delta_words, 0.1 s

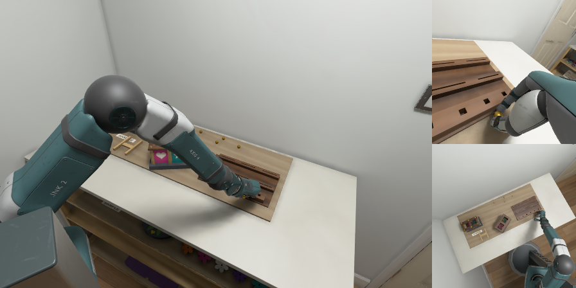R 135 674 564, -3 94 34, 100 0 9, 3, tips 15 33 125, 16 58 126, 6 44 65. Base. Camera 724, 3 62 79, 100 -4 0

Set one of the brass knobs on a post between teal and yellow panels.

R left 32 up 19 away 37 ccw 5 close 3t501509497i502491497m500500498 B500500500
